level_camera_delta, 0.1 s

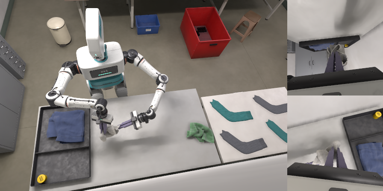R -200 1191 314, -4 92 -39, -97 6 24, 10. L -99 1247 363, -87 42 -26, 28 -1 -96, 4. Base. Camera 1429, 6 89 45, 100 -7 0

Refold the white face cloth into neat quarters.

R498507501499491499510 L506485503501499492498
